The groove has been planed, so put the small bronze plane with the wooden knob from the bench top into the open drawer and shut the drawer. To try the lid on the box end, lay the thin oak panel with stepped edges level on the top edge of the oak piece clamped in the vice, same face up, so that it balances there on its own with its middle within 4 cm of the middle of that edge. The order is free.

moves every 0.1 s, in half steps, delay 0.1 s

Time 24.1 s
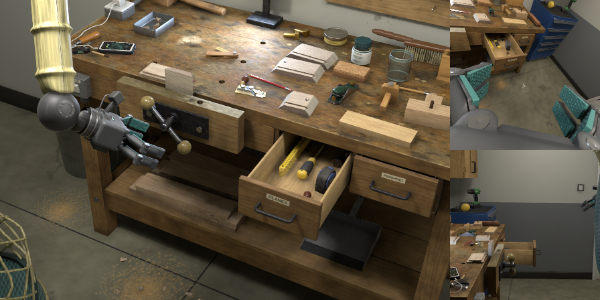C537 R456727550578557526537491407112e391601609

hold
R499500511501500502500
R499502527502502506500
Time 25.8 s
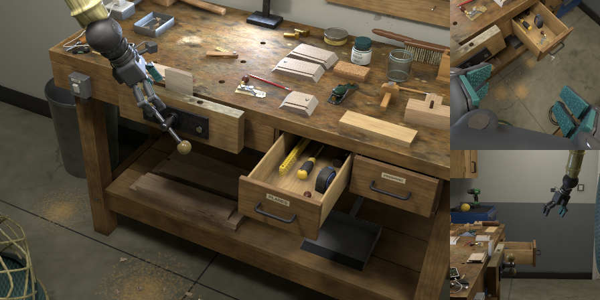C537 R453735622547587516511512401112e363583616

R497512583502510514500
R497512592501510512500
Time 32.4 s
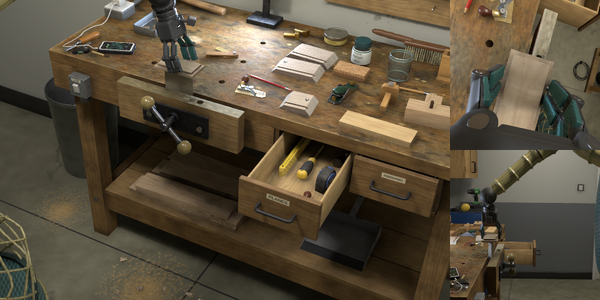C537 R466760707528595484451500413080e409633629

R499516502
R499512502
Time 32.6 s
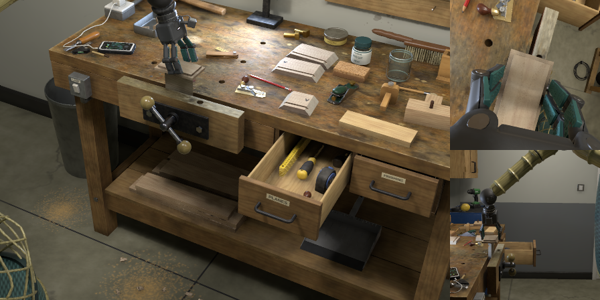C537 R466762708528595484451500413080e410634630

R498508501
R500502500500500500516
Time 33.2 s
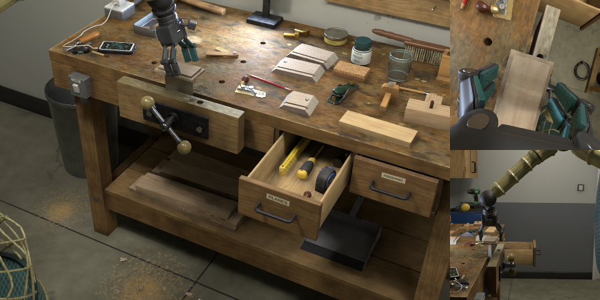C537 R466763708528595484451500413096e410635630

hold
R500484500
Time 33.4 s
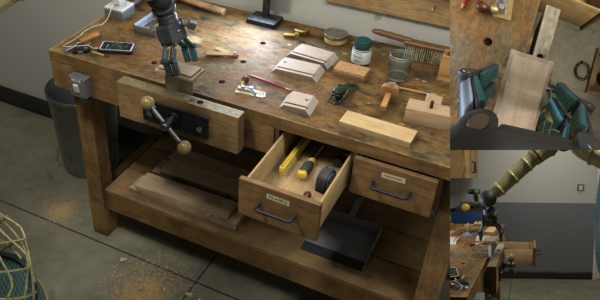C537 R466763708528595484451500413096e410635630

R502466499
R523452500500498500497
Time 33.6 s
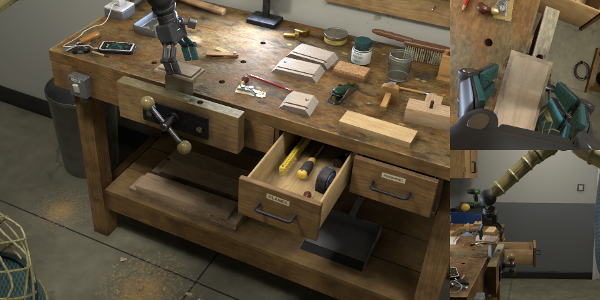C537 R466760708528595484451500413096e409633629

R549450500500496500493e512502474
R578474498500494500500
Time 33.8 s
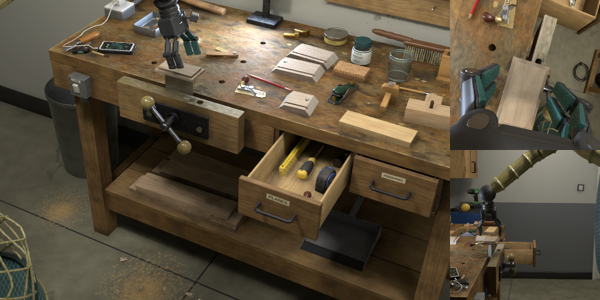C537 R471754708528595485452500412089e410633627

R598504497500492500496
R605518500500490500500
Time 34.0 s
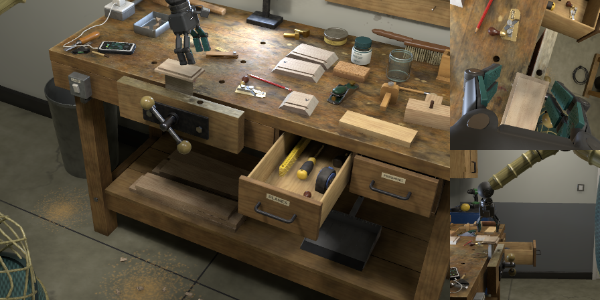C537 R482754707528595485455500411084e413638626

R605516500499490498496
R605514498501490496500e532572502
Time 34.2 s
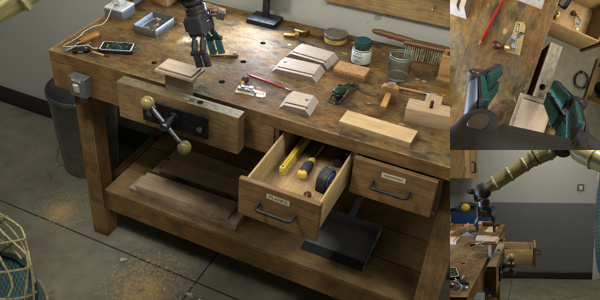C537 R493756707528595486458499409080e417645626

R605514498501490496497
R598516497499492498500
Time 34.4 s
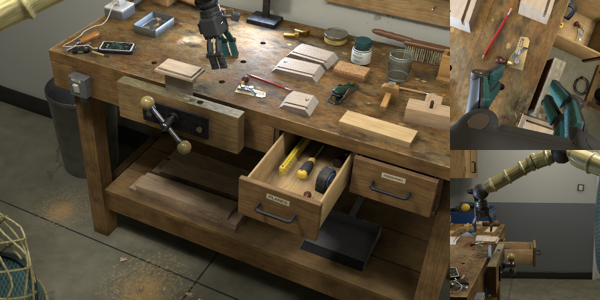C537 R505757707530595487462500408077e420654627

R585514501499492498500
R563510502501494496500
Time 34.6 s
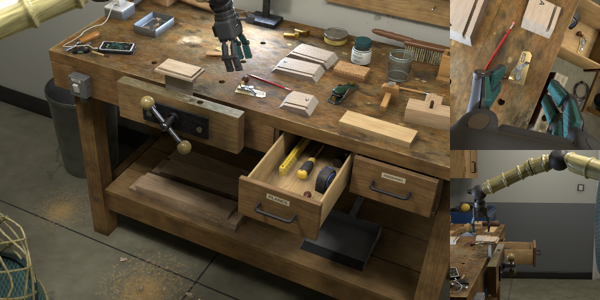C537 R514759707530595488464499407077e422662629

R541506500501496496500
R520502499
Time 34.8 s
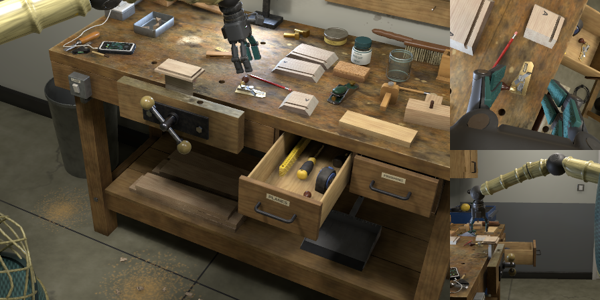C537 R519759707531594489466500406077e422667631

R506500500499500498497
R501500502499500498497
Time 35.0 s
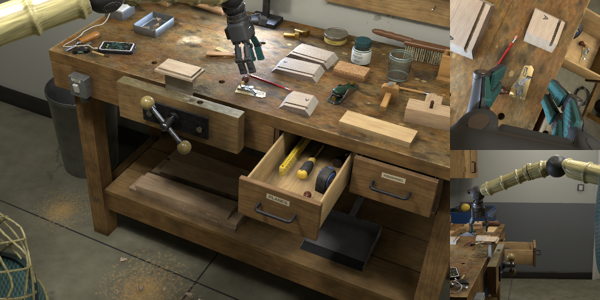C537 R520759706531594488466500406074e422667631

R499500502
hold
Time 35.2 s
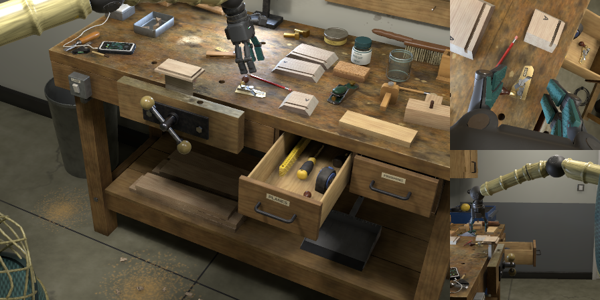C537 R520759707532594488466500406074e422667631

hold
hold
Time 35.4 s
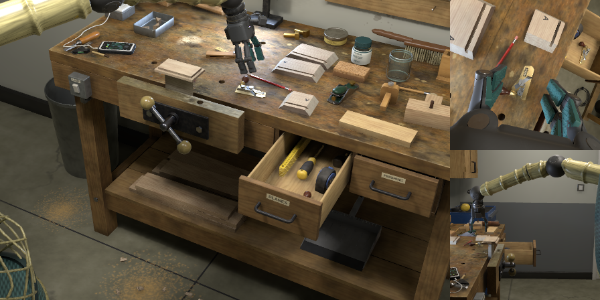C537 R520759707532594488466500406074e422667631

R500512500500500500497
R500530500500502500488
